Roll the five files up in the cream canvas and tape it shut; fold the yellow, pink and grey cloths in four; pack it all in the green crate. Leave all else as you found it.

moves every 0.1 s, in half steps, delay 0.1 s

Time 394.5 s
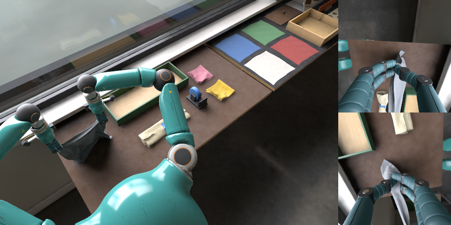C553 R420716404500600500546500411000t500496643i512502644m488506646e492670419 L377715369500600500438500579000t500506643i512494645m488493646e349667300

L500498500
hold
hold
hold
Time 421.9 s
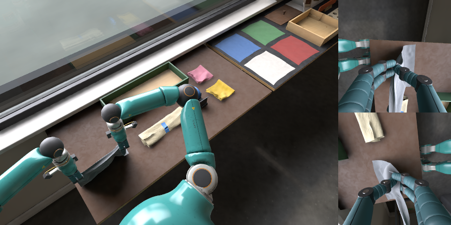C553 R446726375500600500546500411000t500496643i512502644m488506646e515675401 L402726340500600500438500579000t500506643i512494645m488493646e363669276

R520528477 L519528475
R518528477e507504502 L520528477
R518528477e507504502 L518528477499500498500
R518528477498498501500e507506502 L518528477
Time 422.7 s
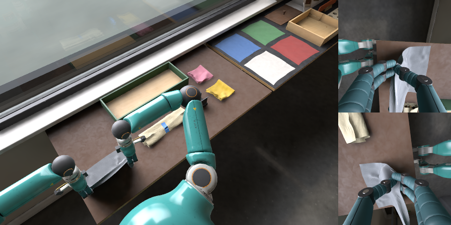C553 R454739365500600500547500412000t500496643i512502644m488506646e518678403 L410739330500600500438500579000t500506643i512494645m488493646e361673274

R515534482500498500500 L515534482
R513536483 L513534483
R510534486500498500500 L512532486
R508530487 L511530488
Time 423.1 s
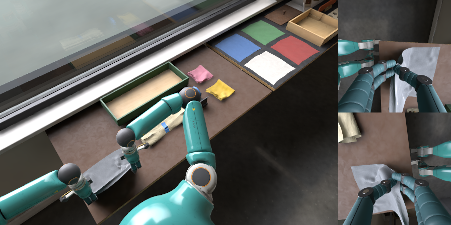C553 R457747361500600500548500413000t500496643i512502644m488506646e518681403 L413746327500600500438500579000t500506643i512494645m488493646e360675274

R508524491500498500500 L508526491
R504518494 L504518492
R503510497 L503510497
hold
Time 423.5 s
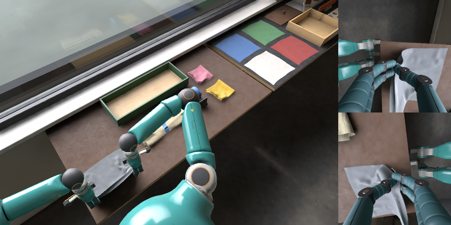C553 R458752359500600500550500413000t500496643i512502644m488506646e517684404 L414751325500600500438500579000t500506643i512494645m488493646e359678275

L500500500
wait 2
R498500501 L498500501
R494498506 L494498506
R489496512 L489496512
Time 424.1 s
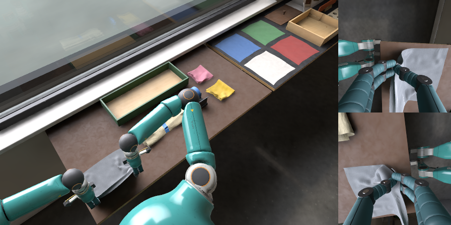C553 R458752359500600500550500413000t500496643i512502644m488506646e517684404 L414751325500600500438500579000t500506643i512494645m488493646e359678275

R482494516500498500500 L483494518
R478494522 L478494522
R476496524500498500500 L476496524
R474498525 L474498525
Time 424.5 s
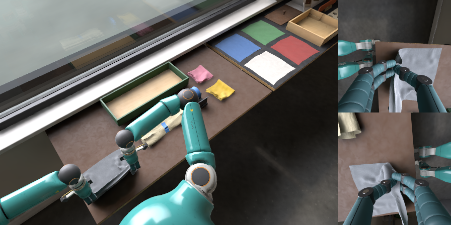C553 R454750364500600500550500414000t500496643i512502644m488506646e516684404 L410750329500600500438500579000t500506643i512494645m488493646e359678275

R472504526497498499500 L473502528497500499500e502502508
R472508526497496497500 L473508528e503502510
R475514527497496497500e487508500 L475514527497500497500
R475516527496496499500e487508498 L474516525497500497500
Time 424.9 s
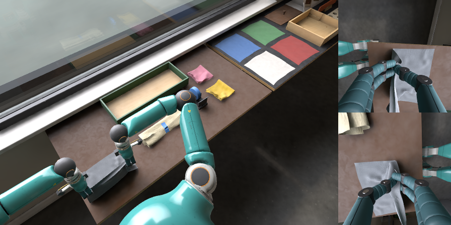C553 R448752369502600498552497415000t500496643i512502644m488506646e514686404 L405751335501600498438502579000t500506643i512494645m488493646e359679276

R474518525496496499500e489508499 L474518525497500497500
R476520524495496497500e485512499 L477518526497500497500
R478522524494496496500e483516499 L478522524495500497500
R478522524494496496500e483518499 L476524522495500497500
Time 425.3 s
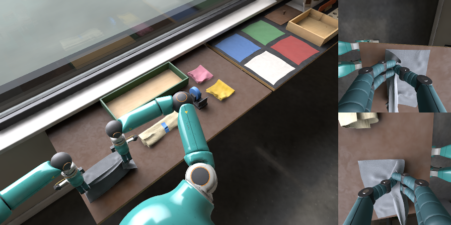C553 R443756375504600494555493417000t500496643i512502644m488506646e511688404 L399755340504600495438507578000t500506643i512494645m488493646e360681279

R478522522495498497500e480520498 L478524522494500496500
R478524522495498497500 L479524521494500496500
R479526521497498497500 L480524523497500497500
R479524521497498497500 L480524523497500497500
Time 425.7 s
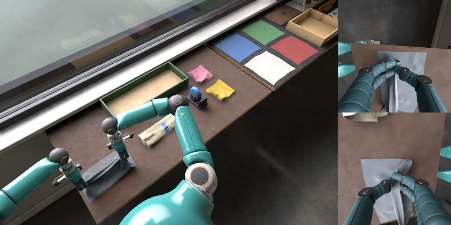C553 R438761380507599490556488418000t500496643i512502644m488506646e507693403 L395760345507599490439512578000t500506643i512494645m488493646e360686283

R481524521495498497500 L481524519497500497500
R483522518495498497500 L483522518497500497500
R488518514 L486518515
R492514509499498498500 L490514509497500499500
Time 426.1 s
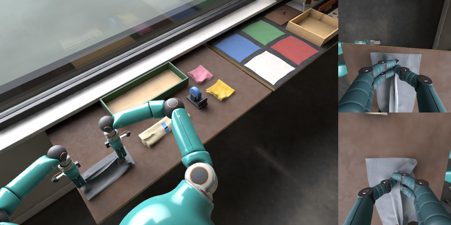C553 R434766384509599486557483420000t500496643i512502644m488506646e502697403 L391766350510599487439516578000t500506643i512494645m488493646e361690287

R496508506
L499502503
hold
hold
